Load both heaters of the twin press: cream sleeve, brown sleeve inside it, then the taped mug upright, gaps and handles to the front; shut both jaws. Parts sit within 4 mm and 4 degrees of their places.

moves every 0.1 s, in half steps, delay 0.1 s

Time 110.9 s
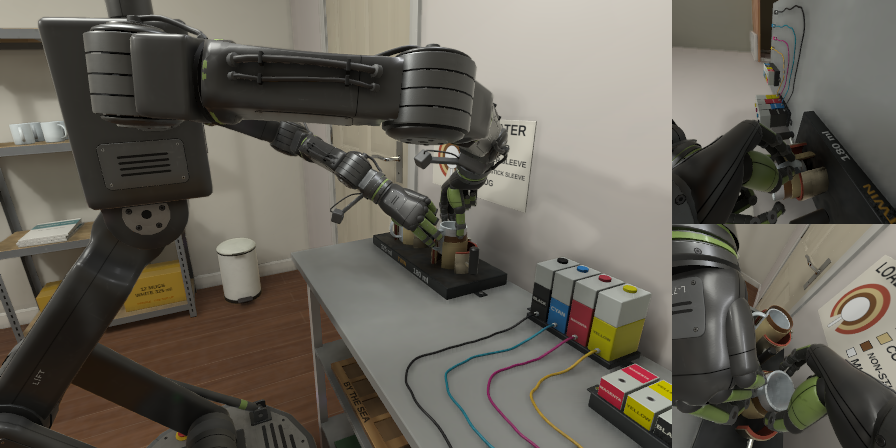C519 R560571440504600502500498600068t515504625i524587626m506586626r490541558l478541552e522502354 L547575436569569524467500594003t515463624i524446625m506445625r490459557l478458551e466524509

Rl500499503
Rr500500504l501498503
Rr500500502l501499503
Rr500500502
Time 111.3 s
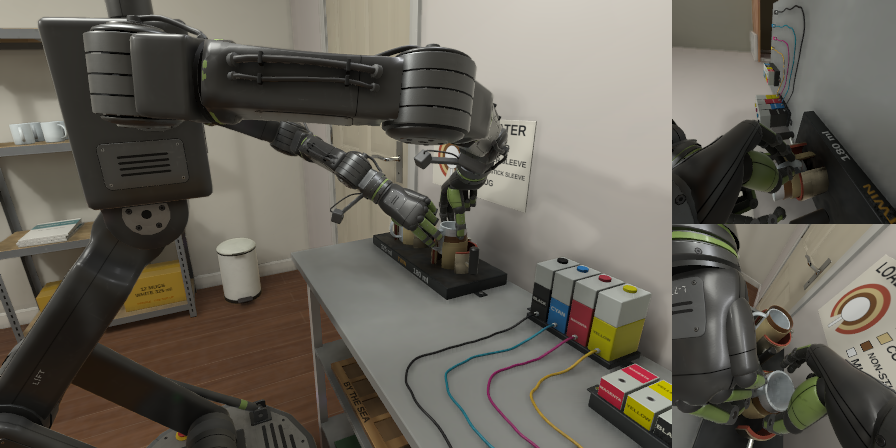C519 R560571440504600502500498600073t515503625i524590626m506590626r490541564l479539557e522502354 L547575436569569524467500594003t515463624i525446625m506445625r490458556l478458551e466524509

Rr500500502
hold
R498490500r500500501 L496504500
R498478500 L496510500
R496464500e502474498 L494516498
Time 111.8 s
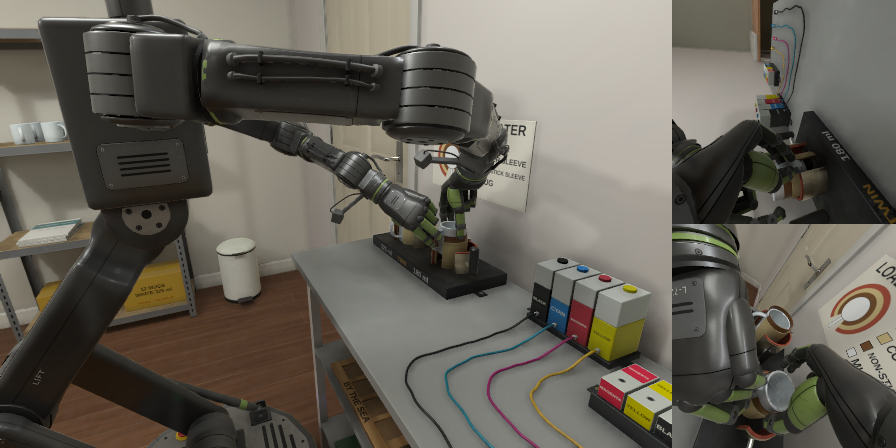C519 R560570440504600502500498600072t515503625i524590626m506590626r490541566l479539559e522502354 L547575436569569524467500594003t515463624i524446625m506445625r490458556l478458551e466525509

R496454500 L494520498
R498460500 L496520500
R498472500 L498516500
L498512500
